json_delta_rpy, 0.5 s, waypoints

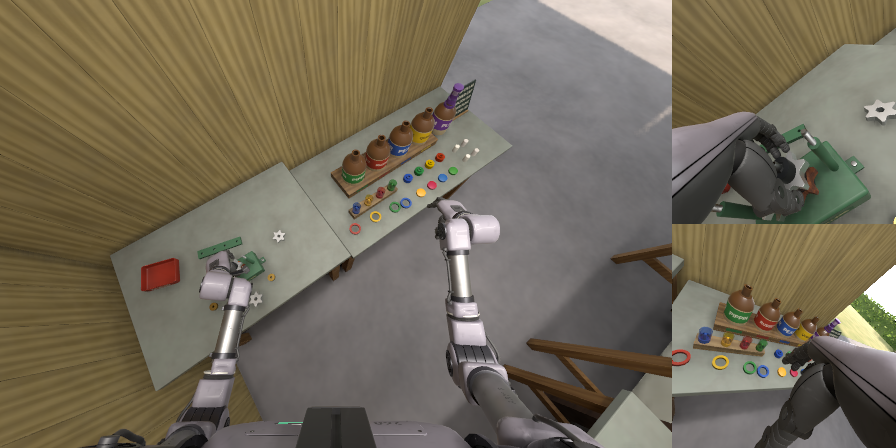R 514 -351 219, 0 0 -100, 100 0 0, 96, tips 15 -12 123, 26 105 124, 5 106 125, -16 106 122, -40 102 103. L 376 384 112, 0 0 -100, -82 -57 0, 53, tips 15 -13 125, 24 -81 126, 5 -81 126, -14 -80 122, -35 -81 109. Base. Camera 216 0 954, 36 0 -93, 0 -100 0

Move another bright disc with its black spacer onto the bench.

{"right": {"position": {"x": 0.0, "y": -0.1, "z": 0.0}}, "left": {"position": {"x": -0.9, "y": 0.1, "z": -0.1}, "grip": 0.43, "thumb": {"thumb_x": 0.0, "thumb_y": -6.0, "thumb_z": 0.0}, "index": {"index_x": 0.0, "index_y": 5.4, "index_z": 0.0}, "middle": {"middle_x": 0.0, "middle_y": 6.0, "middle_z": 0.0}, "ring": {"ring_x": 0.0, "ring_y": 5.0, "ring_z": 0.0}, "little": {"little_x": 1.1, "little_y": 4.5, "little_z": 0.0}}, "base": {"forward": -0.1, "left": -0.1, "turn_left": 0.0}}
